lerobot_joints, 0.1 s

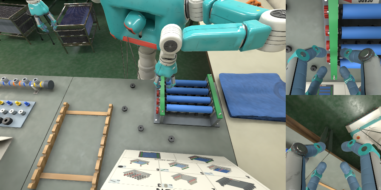R joints 62 116 -50 128 113 -85 -71, 302 -440 1002, 1 -1 -100, -23 97 -1, 40, tips 0 -27 123, 27 0 123, 0 27 123, -27 0 123. L joints 86 73 -74 129 -82 83 -131, 363 240 931, 0 -1 -100, -91 42 -1, 37, tips 0 25 123, 25 0 123, 0 -25 123, -25 0 123. Torso joints 383. Base. Camera 753 337 1417, -50 -26 -83, -42 91 -3
{"right_j1.pos": 61.6, "right_j2.pos": 115.5, "right_j3.pos": -50.4, "right_j4.pos": 128.0, "right_j5.pos": 112.9, "right_j6.pos": -84.9, "right_j7.pos": -70.9, "right_grip.pos": 32, "right_thumb_x.pos": 0.0, "right_thumb_y.pos": -26.9, "right_thumb_z.pos": 123.4, "right_index_x.pos": 27.3, "right_index_y.pos": 0.0, "right_index_z.pos": 123.4, "right_middle_x.pos": 0.0, "right_middle_y.pos": 26.8, "right_middle_z.pos": 123.4, "right_ring_x.pos": -27.1, "right_ring_y.pos": 0.0, "right_ring_z.pos": 123.2, "left_j1.pos": 85.6, "left_j2.pos": 72.7, "left_j3.pos": -74.3, "left_j4.pos": 128.5, "left_j5.pos": -82.1, "left_j6.pos": 82.9, "left_j7.pos": -131.4, "left_grip.pos": 29, "left_thumb_x.pos": 0.0, "left_thumb_y.pos": 24.6, "left_thumb_z.pos": 122.8, "left_index_x.pos": 25.0, "left_index_y.pos": 0.0, "left_index_z.pos": 122.8, "left_middle_x.pos": 0.0, "left_middle_y.pos": -25.3, "left_middle_z.pos": 123.2, "left_ring_x.pos": -24.7, "left_ring_y.pos": 0.0, "left_ring_z.pos": 122.5, "t1.pos": 383.5, "forward.pos": 0.0, "left.pos": 0.0, "turn_left.pos": 0.0}

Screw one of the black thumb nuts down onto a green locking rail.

{"right_j1.pos": 61.6, "right_j2.pos": 115.5, "right_j3.pos": -50.4, "right_j4.pos": 128.0, "right_j5.pos": 112.9, "right_j6.pos": -84.9, "right_j7.pos": -70.9, "right_grip.pos": 32, "right_thumb_x.pos": 0.0, "right_thumb_y.pos": -27.1, "right_thumb_z.pos": 123.4, "right_index_x.pos": 27.6, "right_index_y.pos": 0.0, "right_index_z.pos": 123.5, "right_middle_x.pos": 0.0, "right_middle_y.pos": 27.2, "right_middle_z.pos": 123.5, "right_ring_x.pos": -26.9, "right_ring_y.pos": 0.0, "right_ring_z.pos": 123.4, "left_j1.pos": 86.5, "left_j2.pos": 73.3, "left_j3.pos": -73.5, "left_j4.pos": 128.7, "left_j5.pos": -80.9, "left_j6.pos": 83.7, "left_j7.pos": -131.4, "left_grip.pos": 31, "left_thumb_x.pos": 0.0, "left_thumb_y.pos": 26.5, "left_thumb_z.pos": 122.8, "left_index_x.pos": 25.8, "left_index_y.pos": 0.0, "left_index_z.pos": 122.8, "left_middle_x.pos": 0.0, "left_middle_y.pos": -25.7, "left_middle_z.pos": 123.1, "left_ring_x.pos": -25.4, "left_ring_y.pos": 0.0, "left_ring_z.pos": 122.5, "t1.pos": 383.5, "forward.pos": 0.0, "left.pos": 0.0, "turn_left.pos": 0.0}
